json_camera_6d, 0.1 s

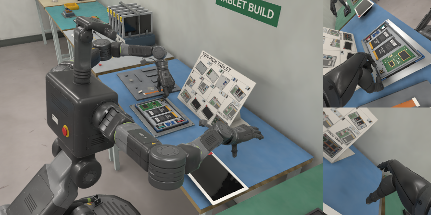R 326 146 1196, 36 65 67, 72 -65 24, 96, tips 15 -12 123, 21 106 124, 4 106 125, -13 107 122, -28 104 102. L 1 -69 1616, -13 75 65, -46 -62 63, 19, tips 17 -23 107, 17 -71 108, 6 -44 74, -10 -41 66, -21 -39 60. Base. Camera 878, 1 -84 -55
{"right": {"position": [0.326, 0.146, 1.196], "rotation": [-0.585, -0.396, 0.708, 0.725, -0.646, 0.239], "gripper": 0.096, "thumb": [0.015, -0.012, 0.123], "index": [0.021, 0.106, 0.124], "middle": [0.004, 0.106, 0.125], "ring": [-0.013, 0.107, 0.122], "little": [-0.028, 0.104, 0.102]}, "left": {"position": [0.001, -0.069, 1.616], "rotation": [-0.878, 0.218, -0.427, -0.462, -0.621, 0.633], "gripper": 0.019, "thumb": [0.017, -0.023, 0.107], "index": [0.017, -0.071, 0.108], "middle": [0.006, -0.044, 0.074], "ring": [-0.010, -0.041, 0.066], "little": [-0.021, -0.039, 0.060]}, "base": [0.000, 0.000, 0.000]}

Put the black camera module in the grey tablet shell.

{"right": {"position": [0.326, 0.146, 1.196], "rotation": [-0.585, -0.395, 0.708, 0.725, -0.646, 0.239], "gripper": 0.096, "thumb": [0.015, -0.012, 0.123], "index": [0.021, 0.106, 0.124], "middle": [0.004, 0.106, 0.125], "ring": [-0.013, 0.107, 0.122], "little": [-0.028, 0.104, 0.102]}, "left": {"position": [-0.002, -0.080, 1.632], "rotation": [-0.878, 0.235, -0.417, -0.463, -0.634, 0.619], "gripper": 0.040, "thumb": [0.014, -0.008, 0.119], "index": [0.015, -0.087, 0.122], "middle": [0.006, -0.044, 0.074], "ring": [-0.010, -0.041, 0.066], "little": [-0.021, -0.039, 0.059]}, "base": [0.000, 0.000, 0.000]}
